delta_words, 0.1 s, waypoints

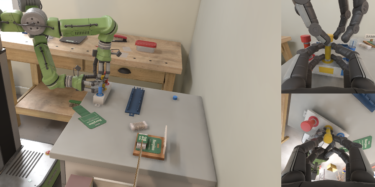R -140 561 1115, -10 99 -5, 42 0 -91, 25, tips 18 -21 147, 18 21 147, -18 20 147, -18 -20 147. L -129 611 1121, 100 0 3, 3 0 -100, 12, tips 18 13 146, 18 -14 146, -18 -14 146, -18 13 146. Base. Camera 679, 6 50 87, 99 -11 0

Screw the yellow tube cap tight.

R away 1 close 20t500504499i500495499m500495500r500506499 L down 1 near 1 cw 1 close 12t500491496i500515494m500516494r500484493 B500500500
